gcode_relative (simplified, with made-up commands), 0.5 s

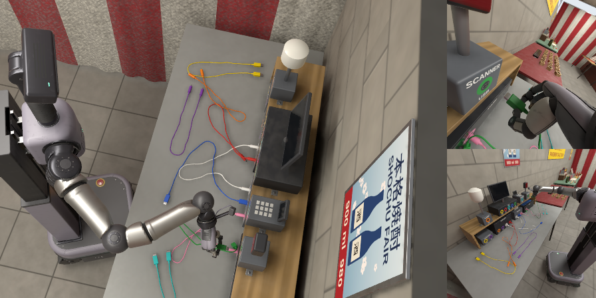R 529 -468 222, 39 -17 -91, -42 -91 -2, 6, tips 16 26 90, 15 49 92, 5 39 52, -9 37 46. Base. Camera 357 -803 1816, 15 40 -91, 98 -21 7

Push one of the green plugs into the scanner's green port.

G91 G1 X21.2 Y-8.1 Z-0.4 A2.3 B6.4 C2.9 S0.0
M100 (thumb) 0.2 1.8 -1.7
M100 (index) 0.4 -1.7 -1.6
M100 (middle) 0.0 -1.0 -0.1
M100 (ring) 0.0 -0.1 1.1
